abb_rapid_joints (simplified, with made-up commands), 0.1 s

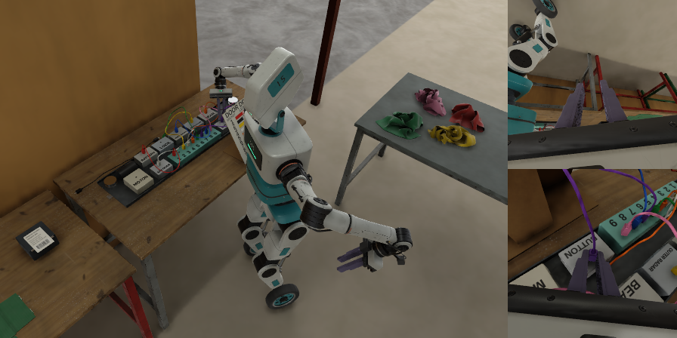R joints 84 119 -113 67 138 -98 -136, 101 -582 61, 18 69 -70, 97 -26 0, 14. L joints 150 53 52 96 55 109 -7, -2 555 226, 50 -30 -81, 52 85 0, 31. Torso joints 376. Base. Camera 623 1131 1496, -28 -64 -72, -93 35 5
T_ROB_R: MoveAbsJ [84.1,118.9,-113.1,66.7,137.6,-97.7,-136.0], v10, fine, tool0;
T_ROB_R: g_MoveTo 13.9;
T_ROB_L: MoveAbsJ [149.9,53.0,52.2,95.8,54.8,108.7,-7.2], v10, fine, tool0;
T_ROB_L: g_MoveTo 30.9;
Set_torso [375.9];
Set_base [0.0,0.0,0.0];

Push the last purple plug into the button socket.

T_ROB_R: MoveAbsJ [84.0,119.0,-113.1,67.3,137.3,-97.2,-135.8], v30, fine, tool0;
T_ROB_R: g_MoveTo 28.9;
